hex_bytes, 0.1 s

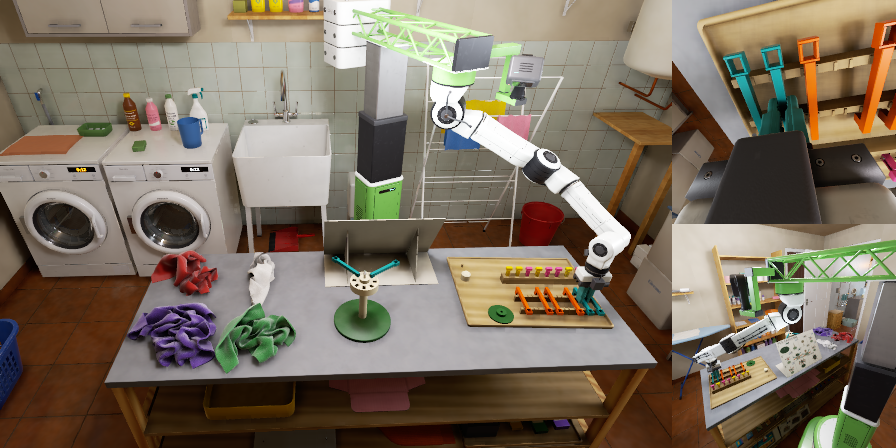R 851 1030 1078, 0 100 0, -100 0 1, 9. Base. Camera 1074, 0 56 83, 100 0 0

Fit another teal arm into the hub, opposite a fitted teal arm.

8027FE77B800800800FFF800800800
